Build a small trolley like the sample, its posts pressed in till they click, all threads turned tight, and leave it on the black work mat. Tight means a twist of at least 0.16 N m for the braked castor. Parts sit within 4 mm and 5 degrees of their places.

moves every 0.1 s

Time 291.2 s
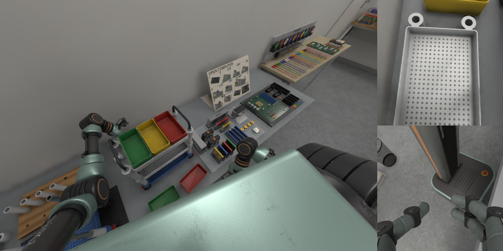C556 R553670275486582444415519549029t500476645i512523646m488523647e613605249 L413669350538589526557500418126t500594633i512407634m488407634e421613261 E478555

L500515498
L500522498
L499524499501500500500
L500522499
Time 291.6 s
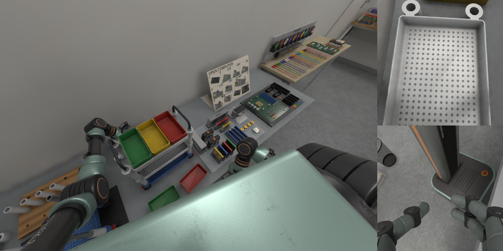C556 R553670275486582444415519549029t500476645i512523646m488523647e613605249 L412678349539588526557500418126t500594633i512407634m488407634e421612262 E478555

L499519499
L500517499
L500515499
L500508499
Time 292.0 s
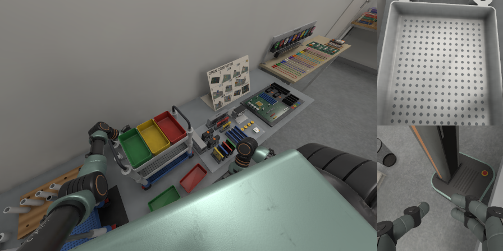C556 R553670275486582444415519549029t500476645i512523646m488523647e613605249 L412685349539588527557500418126t500594633i512407634m488407634e420610264 E478555

hold
L500499499
Lt500493505i500504503m500503502
Lt500488508i500512508m500511507
Lt500493505
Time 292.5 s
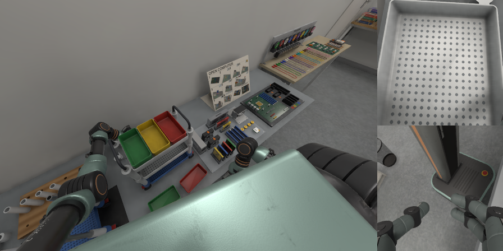C556 R553670275486582444415519549029t500476645i512523646m488523647e613605249 L412685350538588527557500418126t500590636i512412638m488409636e420610264 E478555

Lt500499500i500506504m500497498
Lt500494504i500502501m500505503
Lt500483508i500509504m500513506
Lt500474512i500517507m500522510
Lt500472512i500519508m500522510
Lt500473511i500519508
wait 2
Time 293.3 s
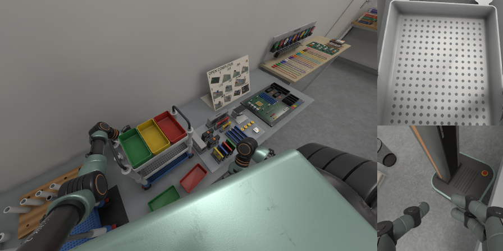C556 R553670275486582444415519549029t500476645i512523646m488523647e612605249 L412685350538588527557500418126t500588637i512414639m488412637e420610264 E478555

R494496493501500502500 L500489499
R486491486502500504500 L501477499500500499500
R477486481503501506500 L505461500501500497500
R470484482505502507500 L510450498502500495500
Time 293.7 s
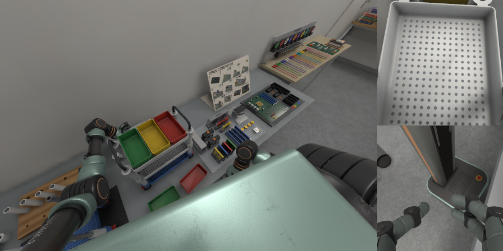C556 R547666269481582447414512550029t500476645i512523646m488523647e612605244 L414675349541587527557499418126t500587638i512414639m488411637e421612261 E478555

R463485494507504508500 L514445497503501492500
R459489511508506508500 L517445498503501491500
R460495526509509506500 L516444501502501490500
R466500534510512504500 L516445503502501491500
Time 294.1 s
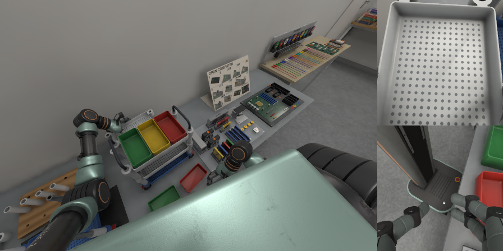C556 R530663276468586460420498559029t500476645i512523646m488523647e599614236 L421652350551581530556495417126t500587638i512414639m488411637e422615259 E478555

R474505535512515502500 L515443504503501491500
R481508529512516500500 L515444504503501491500
R488508522511514499500 L514441505502501491500
R493506515508510499500 L513443505502501492500
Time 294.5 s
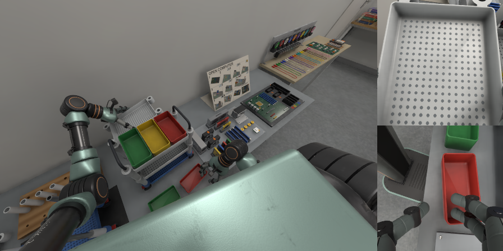C556 R523666288462590480433488573029t500476645i512523646m488523647e587620232 L427630352560573532554491417126t500587638i512414639m488411637e421612262 E478555

R497503508504506499500 L511442506503501493500
L509443506503500493500
L507442505503500492500
L505443503503500492500m500522509
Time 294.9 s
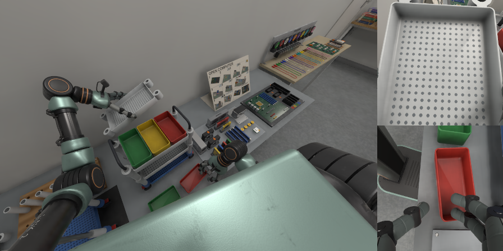C556 R522667289462591483436487575029t500476645i512523646m488523647e585620231 L430607354568565534553489416126t500587638i512414639m488411637e419605268 E478555

L502442501503499492500
L498441498504498492500
L493442495504498493500
L489443491504498493500
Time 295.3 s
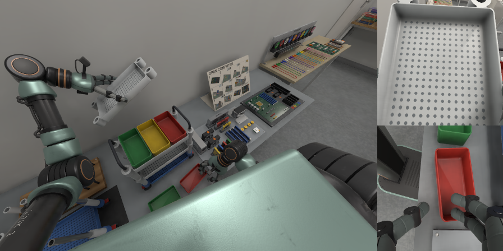C556 R522667289462591483435487575029t500476645i512523646m488523647e585620231 L429583354573556539554487417126t500587638i512414639m488412637e413598272 E478555

L484446487503498494500
L478450483503498495500
L470457479503497496500
L464465475502496497500
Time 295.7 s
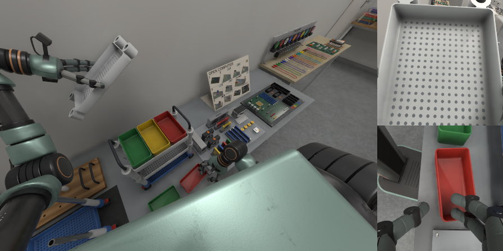C556 R522667289462591483435487575029t500476645i512523646m488523647e585620231 L419564347575550544557487419126t500587638i512414639m488412637e402591270 E478555

L459477469500495499500
L457490466499495501500
L459507465497495503500
L464520466495495505500
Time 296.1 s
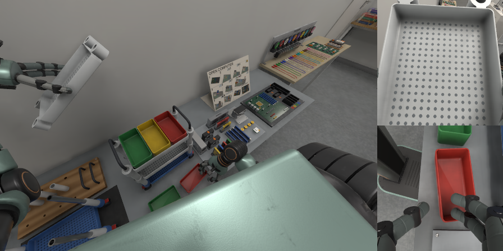C556 R522667289462591483435487575029t500476645i512523646m488523647e586620231 L402563334570553548563486423126t500587638i512414639m488412637e388588259 E478555

L470531466493496507500
L476537468493496508500
L481542471493496508500
L483545473493496508500
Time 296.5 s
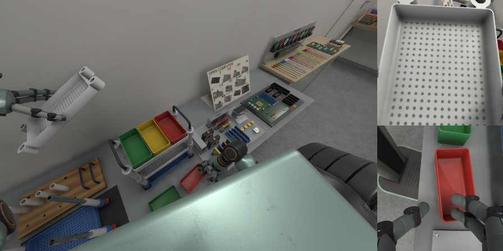C556 R522667289462591483435487575029t500476645i512523646m488523647e586620231 L392580322561564546569486429126t500587638i512414639m488412637e380593241 E478555

L486546474493497508500m500523510
L488548475493497508500
L490549475493497509500
L491549475493497509500
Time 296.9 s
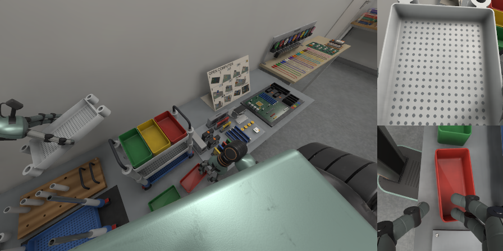C556 R522667289462591483435487575029t500476645i512523646m488523647e586620231 L386600312551575542573488433126t500587638i512414639m488412637e378597225 E478555

L491548475493497508500
L492549475493496508500
L493545477493497508500
L495541479494497507500
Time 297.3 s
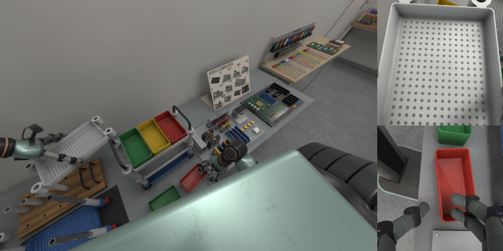C556 R522667290462591483435487575029t500476645i512523646m488523647e586620231 L383619304541583537577490437126t500587638i512414639m488412637e378598210 E478555

L496532483495498505500
L497522487497499504500
L499511493
L501503497499500501500
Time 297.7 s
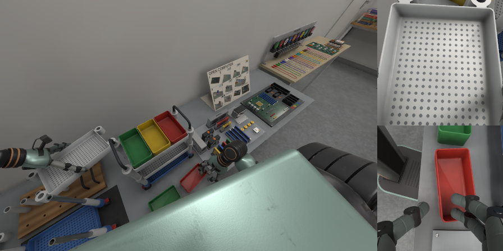C556 R522667290462591483435487575029t500476645i512523646m488523647e586620232 L381630298536587534579491439126t500587638i512414639m488412637e379599204 E478555

L501498499
hold
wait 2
L502497499
R502499498 L503497499
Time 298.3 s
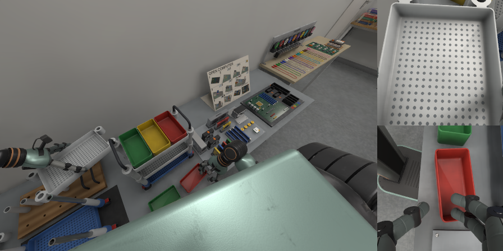C556 R522667290462591483435487575029t500476645i512523646m488523647e586620231 L381630298536587533579491440126t500587638i512414639m488412637e379599204 E478555

hold
hold
hold
R501498500 L501496499
R501493500e501493500 L501491499e500493500
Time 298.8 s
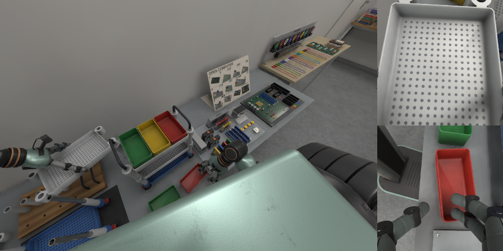C556 R523666289462591483435487575029t500476645i512523646m488523647e586620231 L381629298536587533579491440126t500587638i512414639m488412637e379599204 E478555

R501485499e500485500 L501483499t500475510i500518507m500524510e500485500
R501478499e501479500 L501476499e499478500
R501473499e502477501 L501471499e498475500
R501473500e502477501 L501471499e499475500
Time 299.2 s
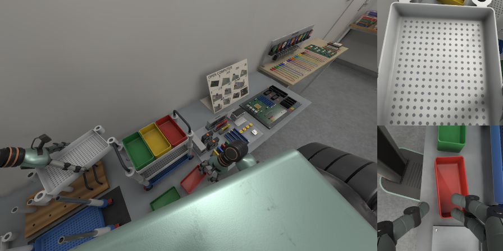C556 R522665289462591483435487575029t500476645i512523646m488523647e587621232 L381628298536587533579491440126t500587638i512414639m488412637e379599204 E478555

R501474500e501476501 L501472499e499475500
R502476499e501477500 L501475499e500477500
R502478499e501478500 L501476499e500478500
R501478499e501478500 L501475499e500478500
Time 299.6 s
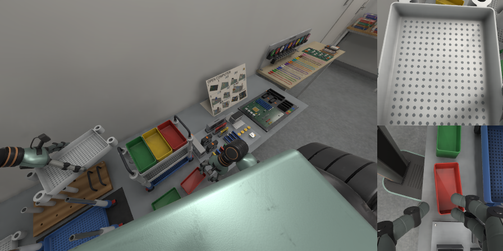C556 R523665289462591483435487575029t500476645i512523646m488523647e587621232 L381628298536587533579491440126t500587638i512414639m488412637e378599204 E478555

R501478499e500479500 L502476499e500478500
R501479499e499478499 L502477499e500479500
R501479499e500478499 L501477499e500478500
R501481499e499478499 L501479499e501479500
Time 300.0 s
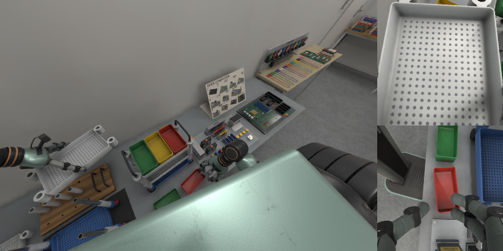C556 R523665289462591483435487575029t500476645i512523646m488523647e587621232 L381628298536587533579491440126t500587638i512414639m488412637e378599204 E478555

R501486500e498481498 L501485499e502483500
hold
hold
hold
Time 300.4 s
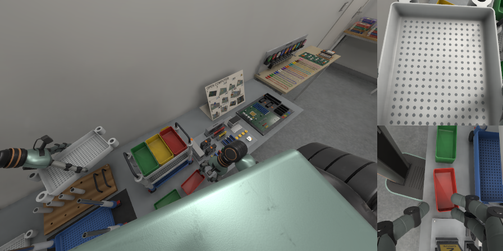C556 R523667289462591483435487575029t500476645i512523646m488523647e586620231 L381630298536587533579491440126t500587638i512414639m488412637e379599204 E478555

R501498499
hold
B499501500
B496507501
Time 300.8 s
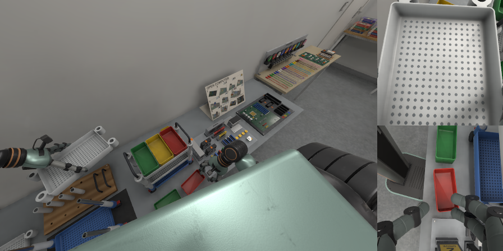C556 R523667289462591483435487575029t500476645i512523646m488523647e586620231 L381630298536587533579491440126t500587638i512414639m488412637e379599204 E478555

B490517502
B483529504
R498498495501500500500 B477540505
B472549507
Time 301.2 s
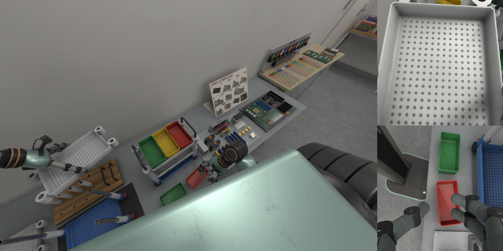C556 R522667288461591483435486575029t500476645i512523646m488523647e587620231 L381629297535588533579491440126t500587638i512414639m488412637e379598204 E478555

R497498496 B469555507
B466558508
B466559508
B468555508
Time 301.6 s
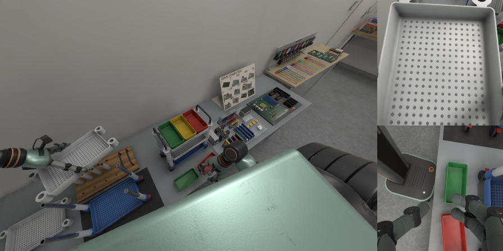C556 R523667289462591484435486575029t500476645i512523646m488523647e589620234 L381630298536587533579491440126t500587638i512414639m488412637e382599207 E478555

B471551507
B474544506
Lm500525511 B480535504
B486525503
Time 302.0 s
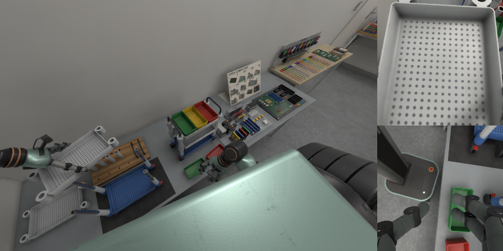C556 R523667290462591484435486575029t500476645i512523646m488523647e588620233 L382630299536587534579491440126t500587638i512414639m488412637e380599206 E478555

B493513502
hold
hold
hold
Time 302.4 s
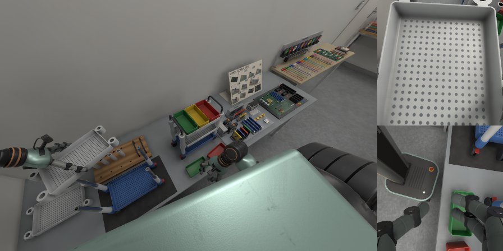C556 R523667289462591483435486575029t500476645i512523646m488523647e587620231 L382629298536587533579491439126t500588637i512414639m488412637e379599204 E478555

hold
hold
hold
hold
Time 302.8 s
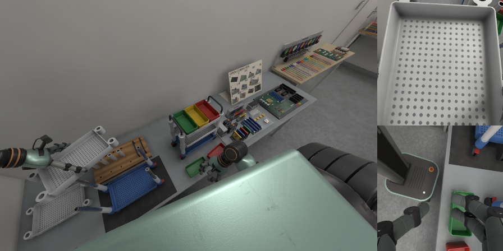C556 R523667289462591484435486575029t500476645i512523646m488523647e587620231 L381630298536587533579491440126t500588637i512414639m488412637e379599204 E478555

hold
hold
E502500
E519500
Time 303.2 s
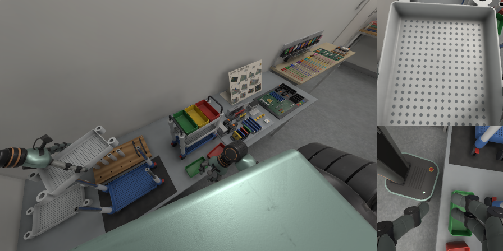C556 R523667289462591484436486575029t500476645i512523646m488523647e586620230 L382630299536587533579491439126t500588637i512414639m488412637e379599205 E478555

E548500
E584500
E616500
E637500
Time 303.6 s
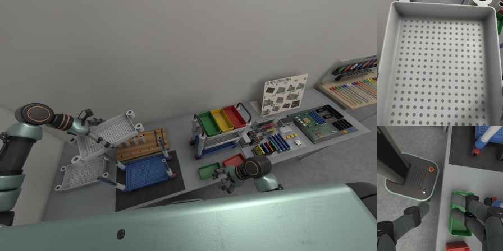C556 R540667278458591497464486592029t500476645i512523646m488523647e581620202 L410630334545587519554491416126t500588637i512414639m488412637e377599246 E498555

E642500
E631500
E607500
E572500
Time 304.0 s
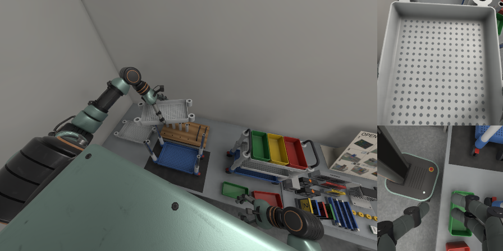C556 R558667252463591519516486598029t500476645i512523646m488523647e555620165 L474630365548587494505491401126t500588637i512414639m488412637e401599306 E528555

hold
hold
hold
hold
hold
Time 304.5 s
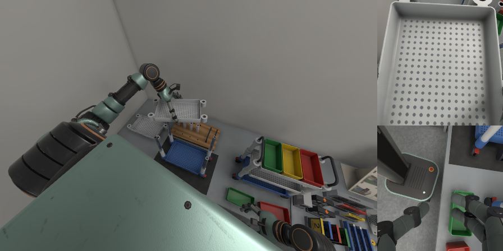C556 R560667246465591522525486596029t500476645i512523646m488523647e549620161 L486630367548587490496491401126t500588637i512414639m488412637e408599315 E533555

hold
L503494491501502500500
L507489482503505501500
L510487471504507501500
L513488463504509501500
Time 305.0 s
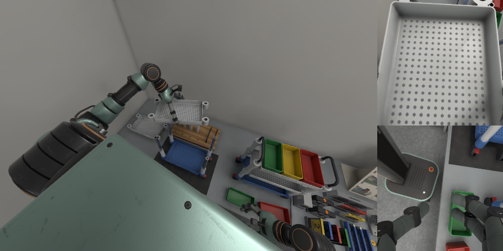C556 R560667246465591522525486596029t500476645i512523646m488523647e549620161 L489627361546588490490494401126t500588637i512414639m488412637e407598314 E533555

L514491455503511501500
L514494453503513500500
L512498451503513500500
L510501451502513499500
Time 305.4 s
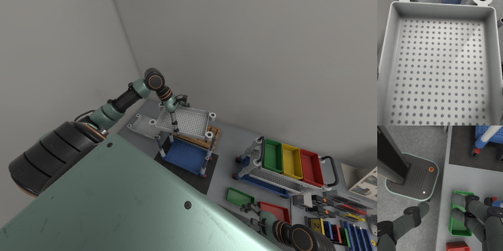C556 R560667246465591522525486596029t500476645i512523646m488523647e549620161 L494625343544589487474499404126t500588637i512414639m488412637e406601311 E533555

L506505456501512499500
L503510464500510499500
L501513478499506499500
L500514490499503500500
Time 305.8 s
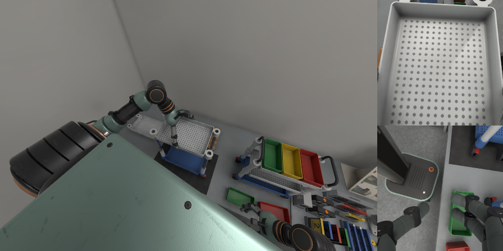C556 R560667246465591522525486596029t500476645i512523646m488523647e549620161 L496629329543589482461500408126t500588637i512414639m488412638e406607304 E533555

L499509498
hold
hold
hold
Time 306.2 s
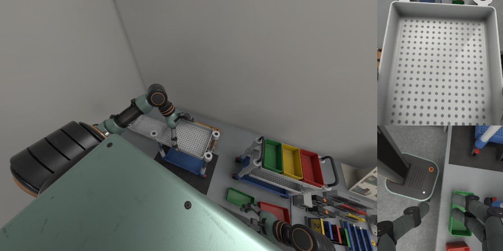C556 R560667246465591522525486596029t500476645i512523646m488523647e549620161 L496632328542589481460499408126t500588637i512414639m488412638e407608302 E533555

L500499499500500499500
L500501499500500498500
L499502499
L499502499
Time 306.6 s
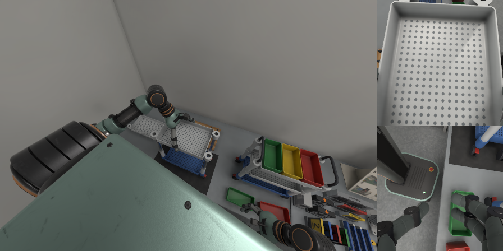C556 R560667246465591522525486596029t500476645i512523646m488523647e549620161 L496633328544588481460500408126t500588637i512414639m488412638e405607302 E533555

hold
hold
hold
L500499499
L500501499
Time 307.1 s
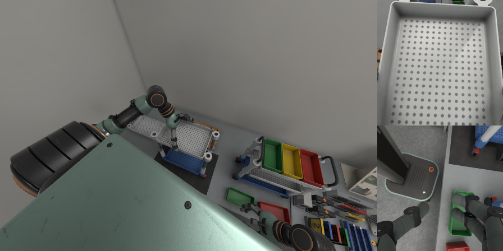C556 R560667246465591522525486596029t500476645i512523646m488523647e549620161 L496634329544588481460500408126t500588637i512414639m488412638e405608301 E533555

L499503499
L499504498
L500498499
L500498499
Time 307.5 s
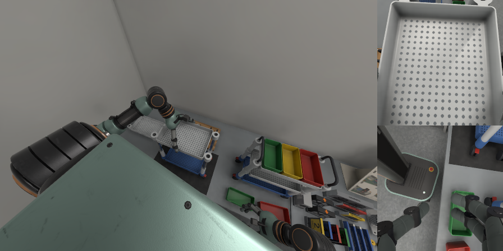C556 R560667247465591522525486596029t500476645i512523646m488523647e549620161 L496635329544588481460500408126t500588637i512414639m488412638e406608301 E533555

hold
hold
hold
hold
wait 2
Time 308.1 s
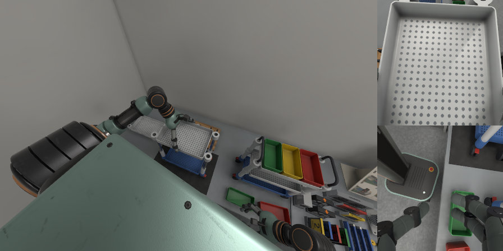C556 R560667246465591522525486596029t500476645i512523646m488523647e549620161 L496635329544588481460500408126t500588637i512414639m488412638e406608301 E533555

L499499500
Li500516507m500524510
hold
L499499498
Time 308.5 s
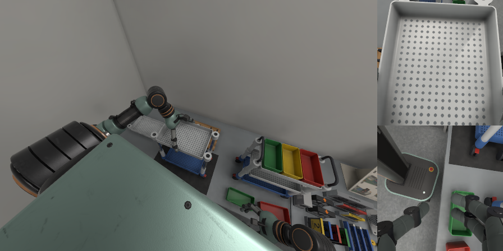C556 R560667246465591522525486596029t500476645i512523646m488523647e549620161 L495635329544588481460500408126t500588637i512414639m488412638e405608301 E533555

L499499497
L499499497
L500499497
L500499497
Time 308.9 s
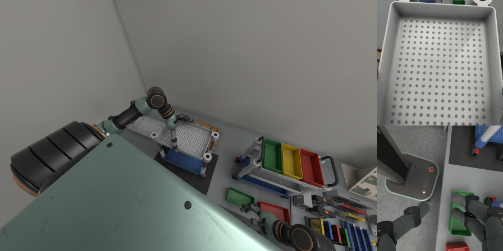C556 R560667246465591522525486596029t500476645i512523646m488523647e549620161 L495635328544588481460500408126t500588637i512414639m488412637e405607300 E533555

L501500497
L502500498
L502499499
L501499499
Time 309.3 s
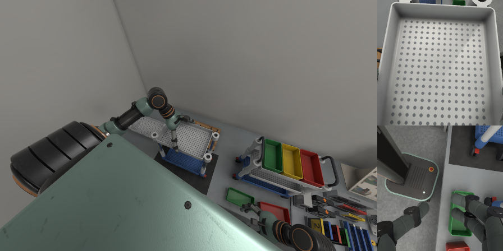C556 R560667246465591522525486596029t500476645i512523646m488523647e549620161 L496636328544588481460500408126t500588637i512414639m488412637e407609299 E533555

L500499499
L499499499
L499499499
L499500499
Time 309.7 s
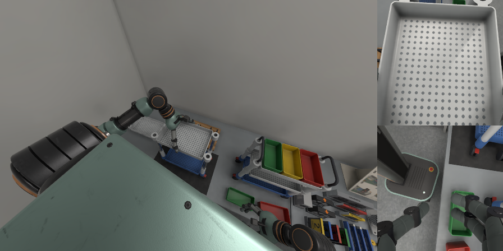C556 R560667246465591522525486596029t500476645i512523646m488523647e549620161 L496636329544588481460500408126t500588637i512414639m488412637e406609300 E533555

L500500498
hold
hold
L499499498
L499505498
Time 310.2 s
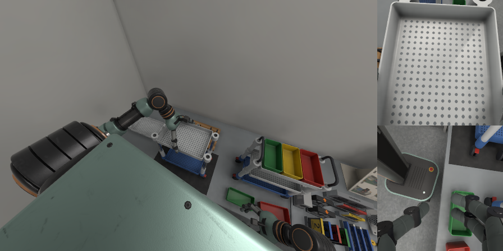C556 R560667246465591522525486596029t500476645i512523646m488523647e549620161 L496637329544588481460500408126t500588637i512414639m488412637e406609299 E533555

L499512498
L499520497500499499500
L499525498
L500529498
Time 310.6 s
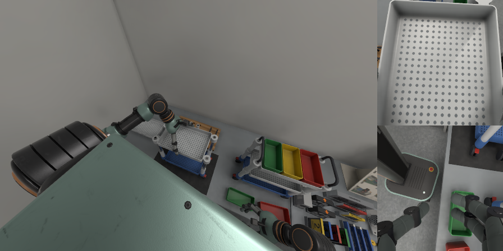C556 R560667246465591522525486596029t500476645i512523646m488523647e549620161 L495643328545587481460500408126t500588637i512414639m488412637e407612294 E533555

L501529498
L500530498
L500529499
L499529499
